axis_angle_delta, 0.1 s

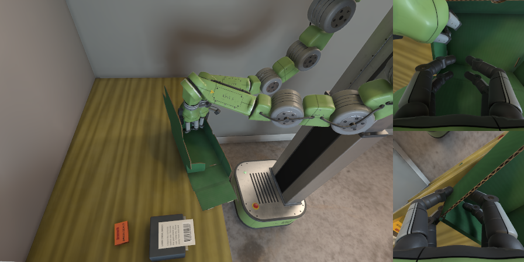R 535 -135 813, 0 0 -100, 51 86 0, 3, tips 19 -16 143, 18 3 140, -18 15 144, -18 -14 143. L 610 -54 901, 5 -20 -98, -26 94 -21, 17, tips 18 20 147, 18 -13 145, -18 -18 146, -18 20 147. Base. Camera 679 528 1546, -13 -64 -76, -99 12 7

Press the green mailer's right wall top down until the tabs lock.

right position: -1.3 0.4 -0.2; rotation: 0.01 0.00 -1.00 2.5; gripper: 0.0; thumb: -0.1 0.3 -0.1; index: 0.0 -0.4 -0.2; middle: 0.0 -1.2 -0.5; ring: 0.0 0.9 -0.3
left position: -3.8 4.4 0.3; rotation: 0.89 0.24 -0.40 5.7; gripper: 2.4; thumb: 0.0 0.1 0.0; index: 0.0 -0.8 0.1; middle: 0.0 -0.1 0.0; ring: 0.0 0.0 0.0
base: 0.0 0.0 0.0
